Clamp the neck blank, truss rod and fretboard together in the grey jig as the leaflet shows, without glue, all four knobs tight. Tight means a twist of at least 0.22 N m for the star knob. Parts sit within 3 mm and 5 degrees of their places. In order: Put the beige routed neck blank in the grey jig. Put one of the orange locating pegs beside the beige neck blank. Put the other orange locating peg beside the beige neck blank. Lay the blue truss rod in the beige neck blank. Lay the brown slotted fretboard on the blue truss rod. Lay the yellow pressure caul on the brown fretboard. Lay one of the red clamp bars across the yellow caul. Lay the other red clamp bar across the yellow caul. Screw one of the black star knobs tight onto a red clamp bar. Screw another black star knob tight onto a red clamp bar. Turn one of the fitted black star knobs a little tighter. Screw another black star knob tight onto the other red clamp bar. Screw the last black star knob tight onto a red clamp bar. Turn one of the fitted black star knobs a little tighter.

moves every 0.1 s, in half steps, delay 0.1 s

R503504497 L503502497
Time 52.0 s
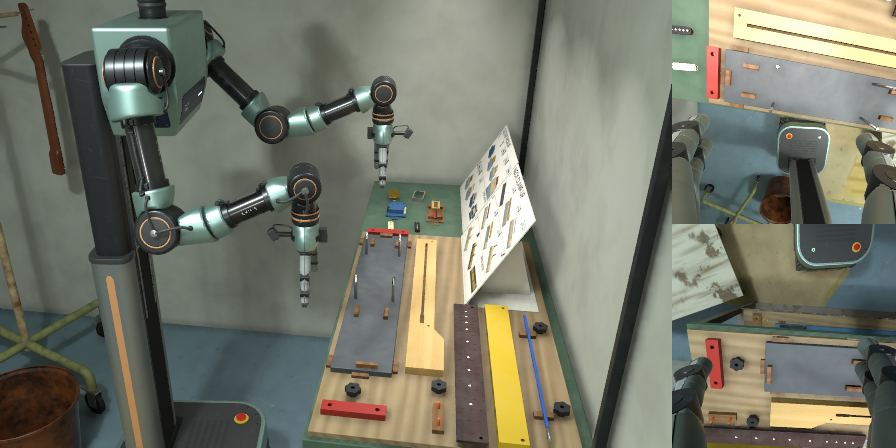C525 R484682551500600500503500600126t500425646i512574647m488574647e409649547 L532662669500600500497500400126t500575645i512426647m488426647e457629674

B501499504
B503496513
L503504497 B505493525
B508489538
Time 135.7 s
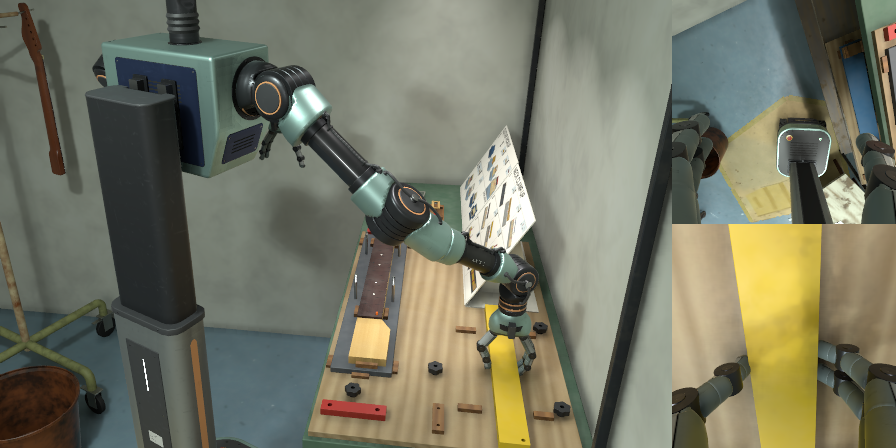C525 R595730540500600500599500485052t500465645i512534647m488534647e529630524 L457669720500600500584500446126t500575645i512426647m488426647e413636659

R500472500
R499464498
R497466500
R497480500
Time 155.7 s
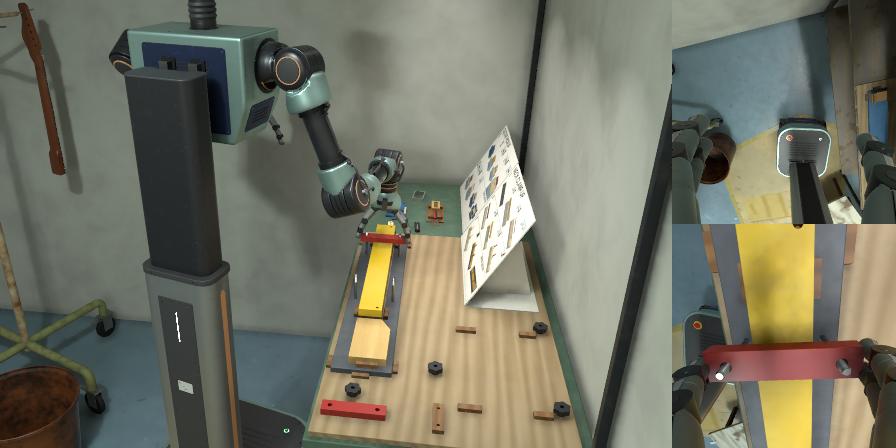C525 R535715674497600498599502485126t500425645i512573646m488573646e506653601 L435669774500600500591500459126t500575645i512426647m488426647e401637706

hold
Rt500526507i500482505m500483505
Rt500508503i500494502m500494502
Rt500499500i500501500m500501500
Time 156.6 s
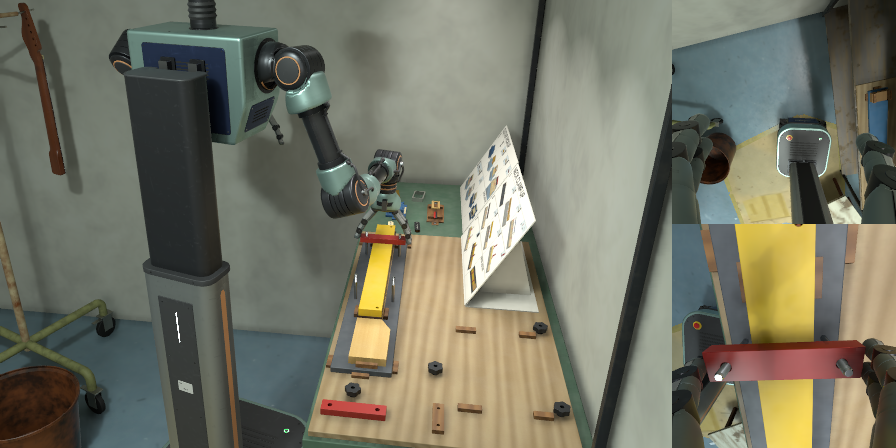C525 R535715674498600498599502485126t500421643i512577645m488577645e505654601 L435669774500600500591500459126t500575645i512426647m488426647e401637706

Ri500504498m500504498
Rt500500499i500501499m500501499
Rt500501500
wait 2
R500492497
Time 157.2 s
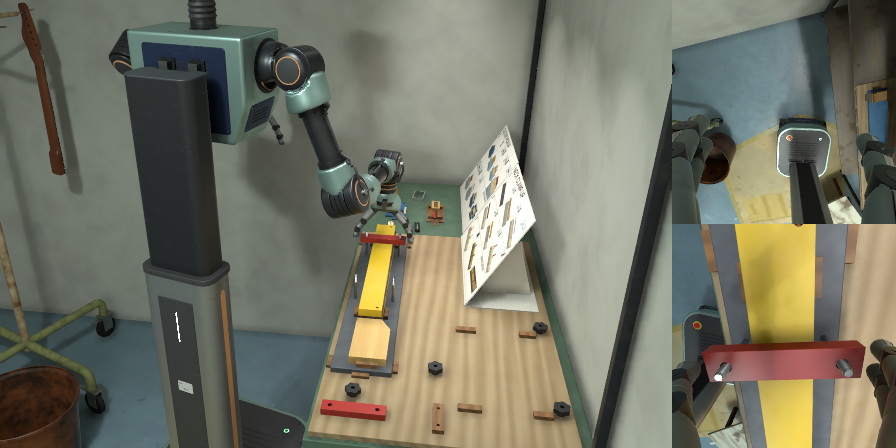C525 R535715674497600498599502485126t500417640i512582642m488582642e505654601 L435669774500600500591500459126t500575645i512426647m488426647e401637706

R500478497
R500462497502500499500
R500452497503500497500
R502456496502500496500
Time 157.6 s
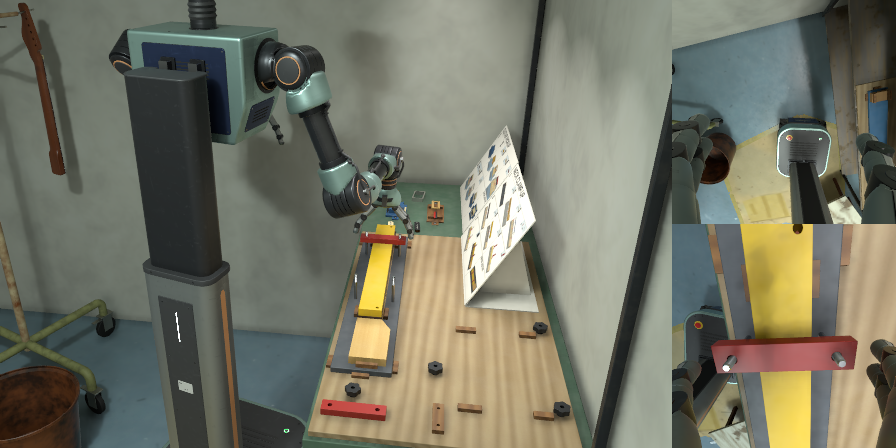C525 R535710674498600499599502485126t500417641i512582642m488582642e507653600 L435669774500600500591500459126t500575645i512426647m488426647e401637706

R502466496
R502482496502500499500
R502496499
hold
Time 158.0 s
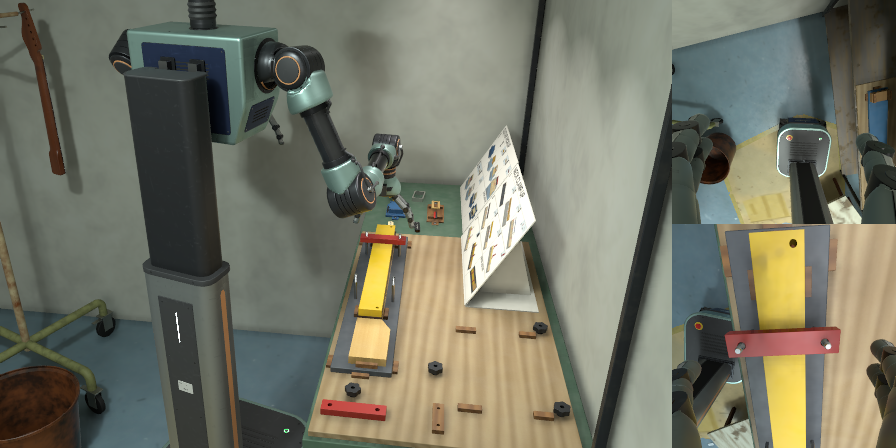C525 R535703674500600500599500485126t500417641i512582642m488582642e509651598 L435669774500600500591500459126t500575645i512426647m488426647e401637706

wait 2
Rt500501501i500499501m500499501
Rt500503502i500496502m500496502
Rt500506504i500494504m500494504
Rt500507504i500493504m500493504
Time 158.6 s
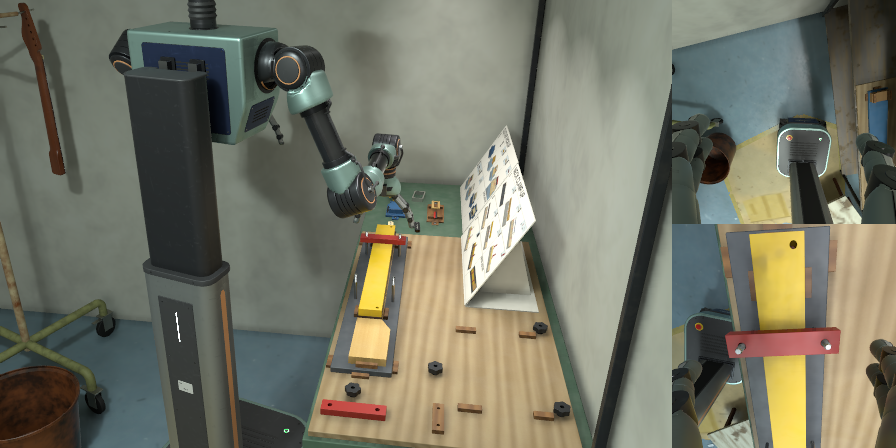C525 R535703674500600500599500485126t500419642i512580643m488580643e509652598 L435669774500600500591500459126t500575645i512426647m488426647e401637706

hold
hold
hold
hold
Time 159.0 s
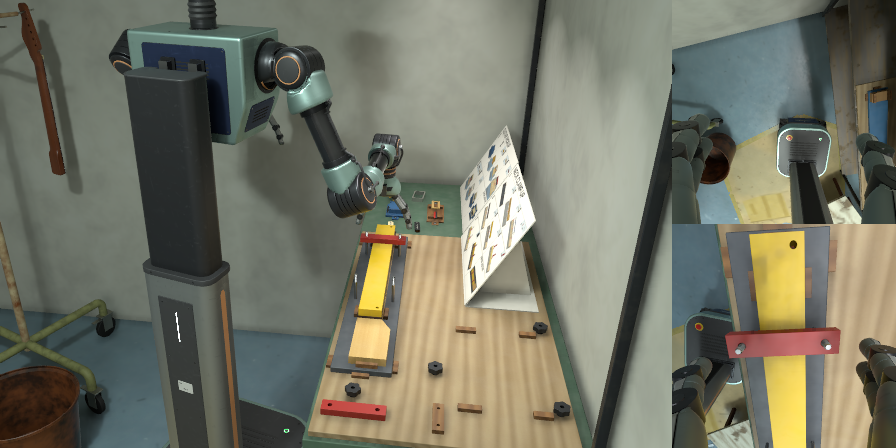C525 R535703674500600500599500485126t500425645i512575646m488574646e509652598 L435669774500600500591500459126t500575645i512426647m488426647e401637706

R511504481500506500500t500504500i500495500m500495500
R524508463500516500500t500512500i500487500m500488500
R539512440500526500500i500488500m500488500
R549518424500538500500t500509500i500489500m500489500
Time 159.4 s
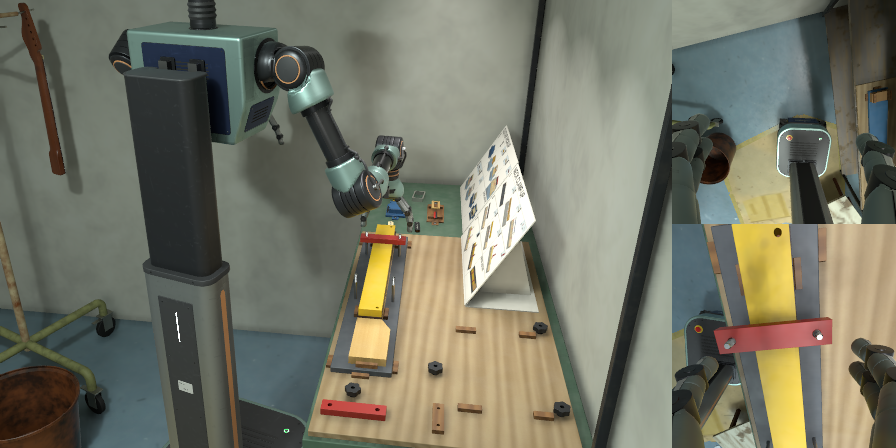C525 R539704668500600500597500474111t500435646i512563647m488563647e515647591 L435669775500600500591500459126t500575645i512426647m488426647e401637706

R553522419500546500500t500507500i500488500m500489500
R553524416500552500500t500506500i500488500m500489500
R555526415500558500500t500506500i500488500m500489500
R553526416503560500500t500507500i500488500m500489500
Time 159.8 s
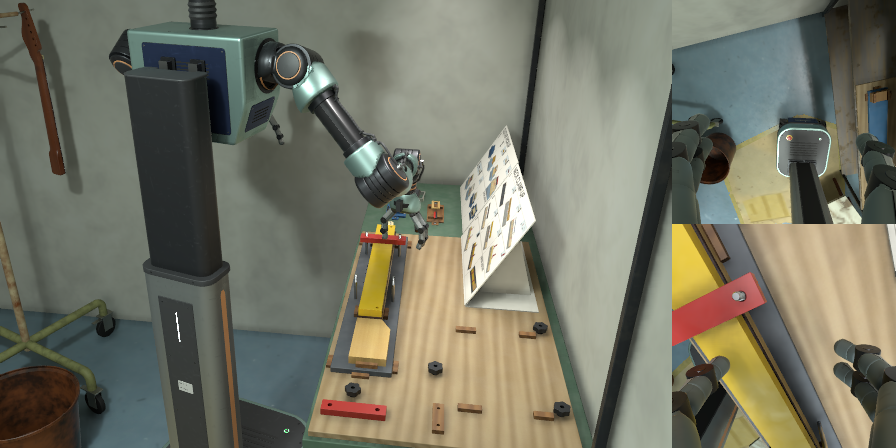C525 R551709651500600499581499441089t500443646i512549647m488550647e528631577 L435669774500600500591500459126t500575645i512426647m488426647e401637706

R553528416503558500500t500508500i500488500m500489500
R555526415500554500500t500508500i500488500m500489500
R553526419500548500500t500509500i500488500m500488500
R549524424500540500500t500509500i500495500m500488500
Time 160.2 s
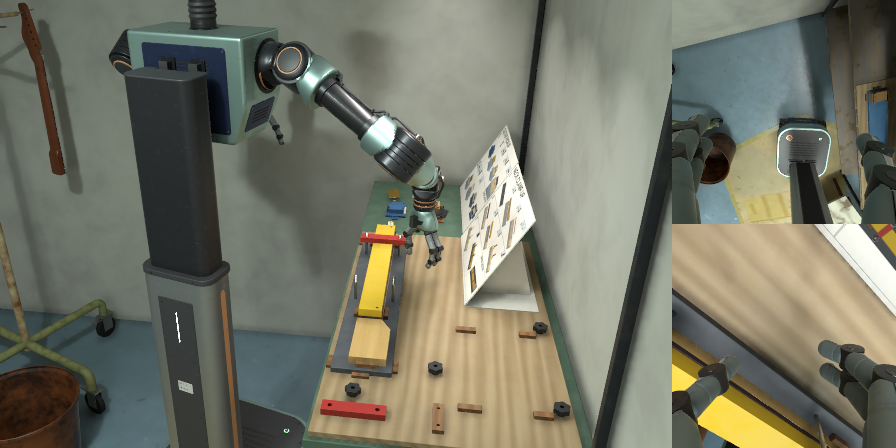C525 R562714634500600500551500414066t500453646i512535647m488537647e537614570 L435669774500600500591500459126t500575645i512426647m488426647e401637706

R539520437500530500500t500509500i500495500m500495500
R529514453500520500500t500509500i500496500m500496500
R515508475500510500500t500511500
Rt500507499i500494499m500492499
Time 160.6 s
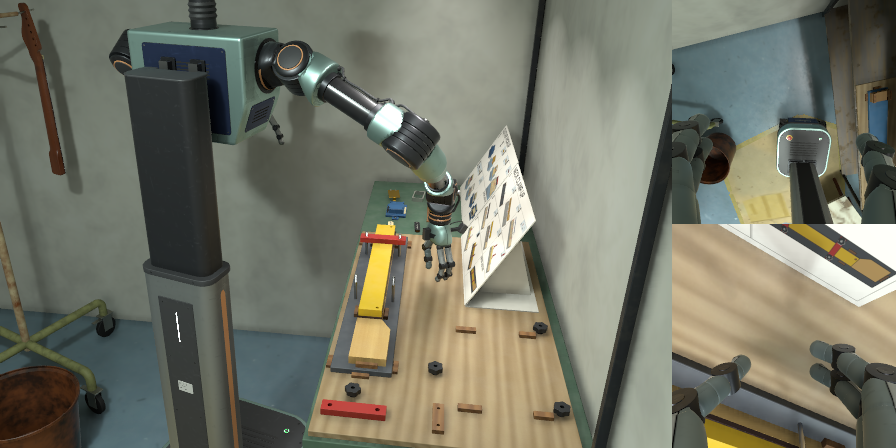C525 R568717625500600500537500407051t500463646i512530647m488531647e539608569 L435669774500600500591500459126t500575645i512426647m488426647e401637706

Rt500503500i500499500m500499500
Rt500506498i500496499m500496499
Rt500502500i500502500m500502500
hold
B497500497
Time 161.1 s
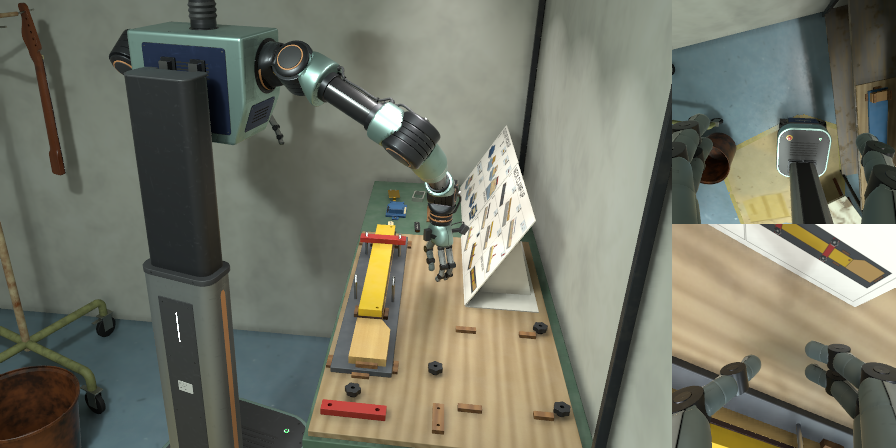C525 R568717624500600500536500407040t500470645i512528646m488528646e540608569 L435669774500600500591500459126t500575645i512426647m488426647e401637706

B489500487
B478500472
B467500457
B457501445
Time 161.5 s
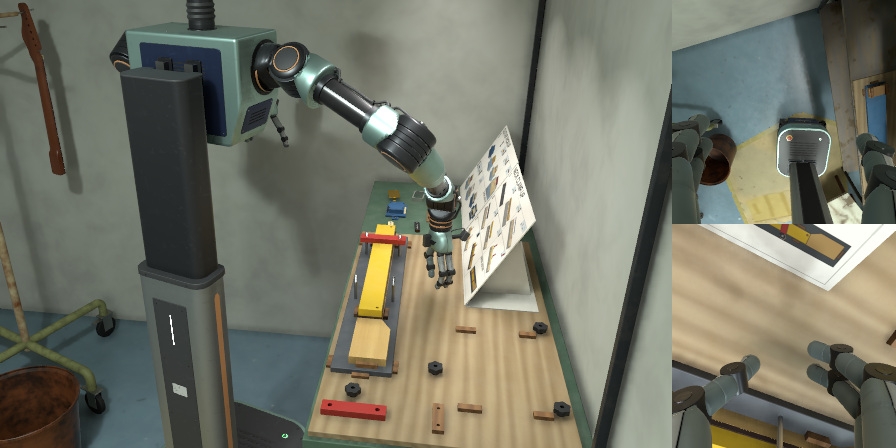C525 R566717611500600499531499405042t500470646i512529646m488528647e536608561 L442670768500600499589500454126t500575645i512426647m488426647e403637702

B449502436
B445503430
B441504424
B443504426
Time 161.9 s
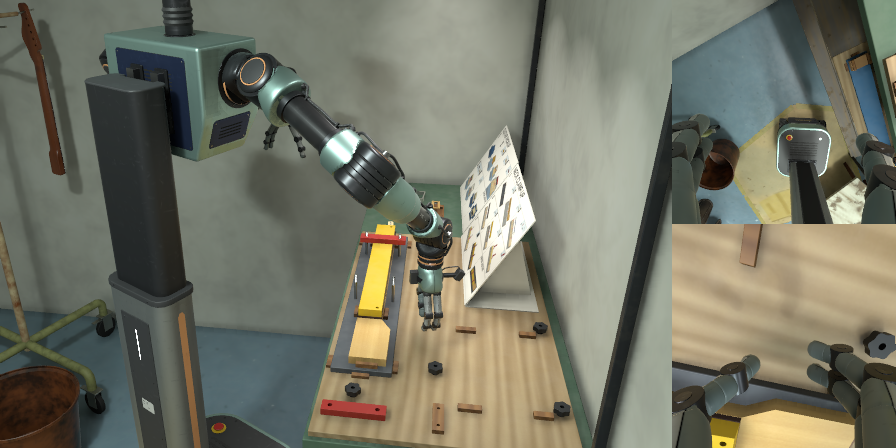C525 R548717555500600500509500400042t500470646i512529646m488528647e505609511 L461669735500600500577500436126t500575645i512426647m488426647e410636680

B445503429
B450502436
B458501447
B468500458
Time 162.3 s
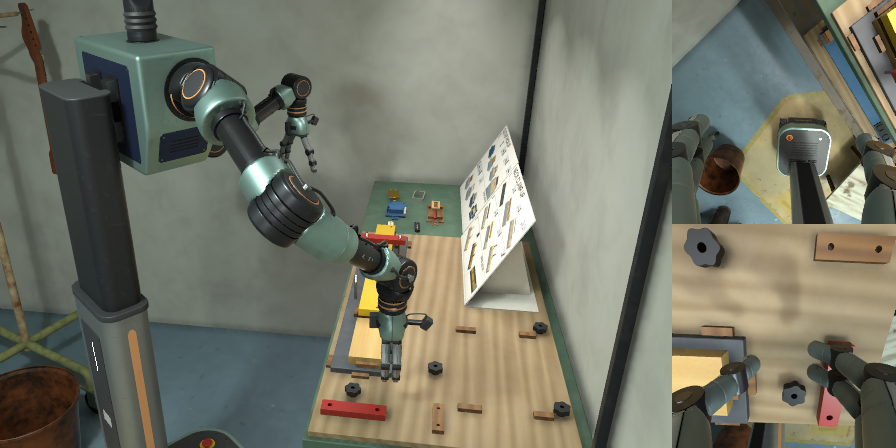C525 R523717513500600501491501400042t500470646i512529646m488528647e472609478 L471669706500600500563500422126t500575645i512426647m488426647e411636662

B479500472
B491500487
hold
hold
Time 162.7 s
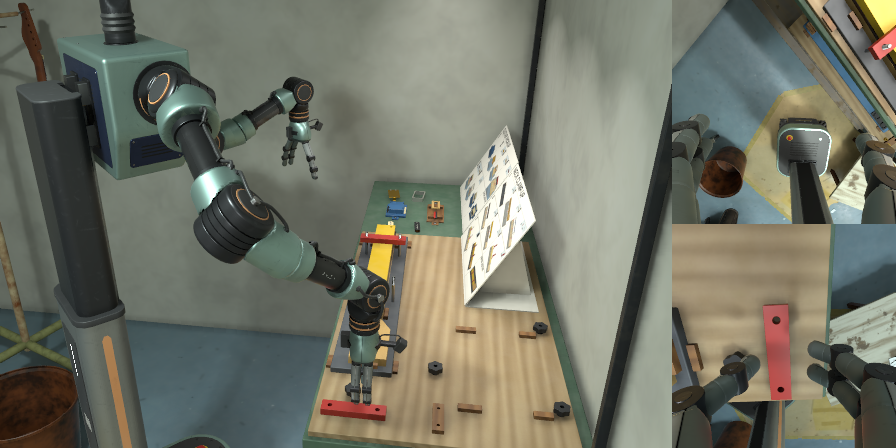C525 R515716503500600500485500401042t500470646i512529646m488528647e463610470 L474669699500600500559500419126t500575645i512426647m488426647e411636657

hold
hold
hold
hold
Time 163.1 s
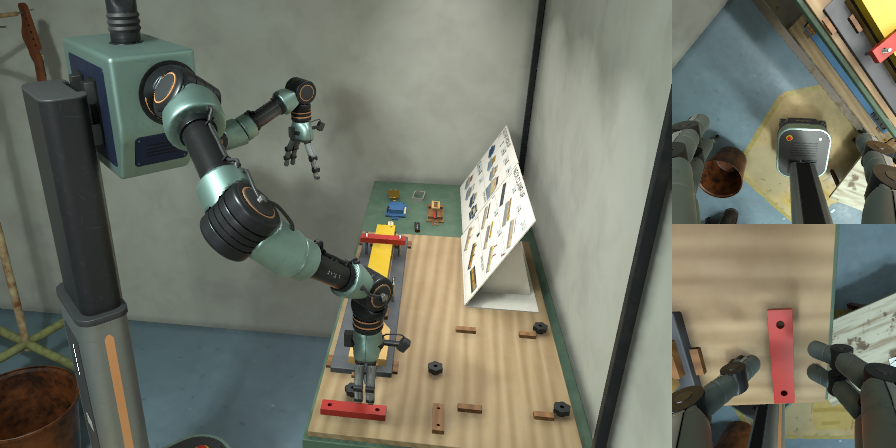C525 R515716503500600500486500401042t500470646i512529646m488528647e463609470 L474669699500600500559500419126t500575645i512426647m488426647e411636657

hold
hold
R501522502
R495542504
